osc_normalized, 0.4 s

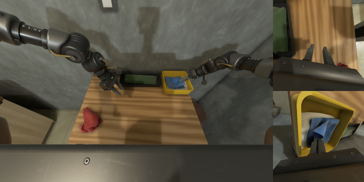R 610 -353 54, 13 60 -79, -40 76 51, 3. L 438 98 155, -9 -42 -90, -94 32 -6, 30. Base. Head 0 55. Camera 123 0 603, 57 0 -82, 0 -100 0

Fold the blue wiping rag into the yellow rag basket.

[0.003, 0.002, -0.039, 0.003, 0.059, -0.051, 1.00, 0.000, 0.000, 0.000, 0.000, 0.000, 0.000, 0.45, 0.000, 0.000, 0.000, 0.000, 0.000]
